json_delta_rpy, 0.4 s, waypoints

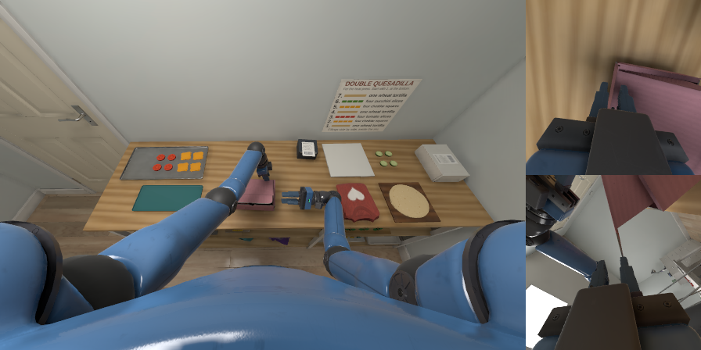R 447 -99 181, 1 100 3, -56 3 -83, 24. L 612 -23 100, -1 -23 -97, -100 5 0, 20. Base. Head 0 57. Camera 99 0 909, 54 0 -84, 0 -100 0

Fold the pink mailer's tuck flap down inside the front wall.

{"right": {"position": {"x": -9.9, "y": 11.1, "z": -12.6}, "rotation": {"roll": -0.4, "pitch": -3.7, "yaw": 0.1}, "grip": 0.38}, "left": {"position": {"x": -0.3, "y": -0.1, "z": -1.5}, "rotation": {"roll": -0.1, "pitch": -0.7, "yaw": 0.0}}, "base": {"forward": 0.2, "left": 0.6, "turn_left": 0.0}, "head": {"pan": -0.6, "tilt": 0.0}}
